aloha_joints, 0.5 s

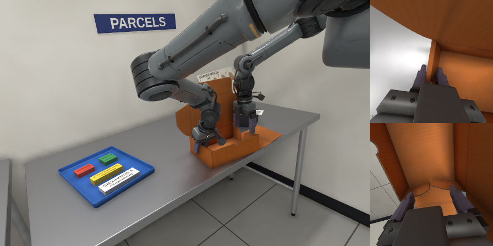R joints 82 15 -116 77 -62 -2 66, 504 -96 87, 0 -1 -100, 100 -4 0, 90. L joints 61 31 -96 87 -48 -43 129, 532 139 45, 42 1 -91, -5 -100 -4, 27. Torso joints 526. Base. Camera -153 585 490, 81 -46 -36, -52 -85 -9
[1.064, 0.537, -1.680, 1.525, -0.830, -0.746, 2.246, 0.29, 1.433, 0.258, -2.018, 1.349, -1.077, -0.030, 1.152, 0.96, 0.526, 0.000, 0.000, 0.000]

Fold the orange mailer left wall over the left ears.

[1.054, 0.523, -1.692, 1.495, -0.852, -0.772, 2.249, 0.14, 1.421, 0.258, -2.024, 1.347, -1.067, -0.036, 1.152, 0.96, 0.524, 0.000, 0.000, 0.000]
